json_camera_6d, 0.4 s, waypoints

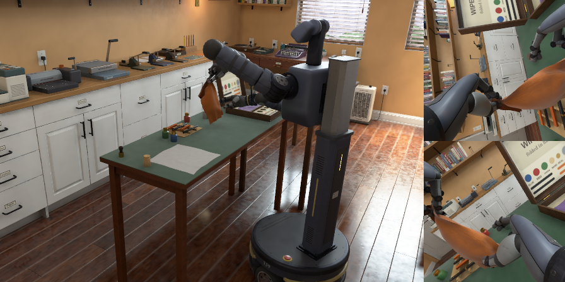R 63 -209 2177, -90 41 -17, -33 -36 87, 73, tips 15 5 125, 24 93 126, 6 93 125, -10 40 64, -21 39 59. L -15 -331 2103, -77 63 10, 17 36 -92, 0, tips 16 -37 125, 24 -48 125, 6 -46 125, -10 -43 56, -22 -42 51. Base. Camera 1510, 3 -93 -37
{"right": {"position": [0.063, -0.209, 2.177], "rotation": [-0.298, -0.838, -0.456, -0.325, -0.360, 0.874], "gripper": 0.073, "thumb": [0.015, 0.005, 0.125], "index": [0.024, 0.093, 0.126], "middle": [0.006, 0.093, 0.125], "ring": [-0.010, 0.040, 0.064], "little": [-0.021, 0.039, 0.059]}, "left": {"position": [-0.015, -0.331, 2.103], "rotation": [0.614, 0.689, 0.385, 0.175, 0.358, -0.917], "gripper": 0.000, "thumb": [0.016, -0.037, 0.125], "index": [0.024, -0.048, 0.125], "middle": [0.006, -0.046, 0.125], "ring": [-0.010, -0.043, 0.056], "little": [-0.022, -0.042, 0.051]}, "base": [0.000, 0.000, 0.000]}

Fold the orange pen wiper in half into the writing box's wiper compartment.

{"right": {"position": [0.042, -0.207, 2.171], "rotation": [-0.261, -0.869, -0.420, -0.352, -0.320, 0.880], "gripper": 0.070, "thumb": [0.015, 0.005, 0.125], "index": [0.023, 0.091, 0.126], "middle": [0.006, 0.089, 0.125], "ring": [-0.010, 0.040, 0.067], "little": [-0.021, 0.039, 0.060]}, "left": {"position": [-0.015, -0.331, 2.102], "rotation": [0.614, 0.689, 0.385, 0.174, 0.357, -0.917], "gripper": 0.000, "thumb": [0.019, -0.069, 0.110], "index": [0.019, -0.034, 0.118], "middle": [0.004, -0.032, 0.116], "ring": [-0.010, -0.043, 0.056], "little": [-0.021, -0.041, 0.051]}, "base": [0.000, 0.000, 0.000]}
